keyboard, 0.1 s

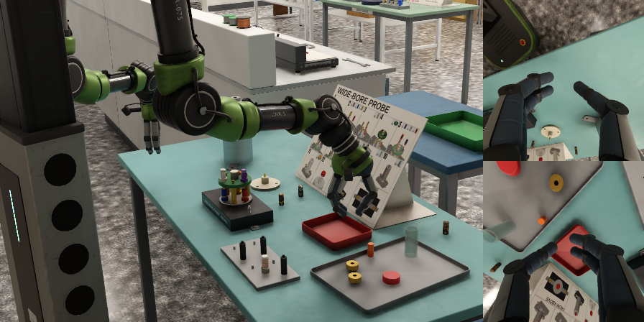R 219 643 1399, -1 100 1, -99 -1 17, 18, tips 0 -18 145, 12 18 146, -12 17 146. L -284 625 1864, 0 100 0, 3 0 100, 30, tips 0 24 145, 12 -23 146, -12 -22 146. Base. Camera 1511, -2 34 94, 100 5 0

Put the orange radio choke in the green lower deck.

R> d10 f6 s8 e3 x1
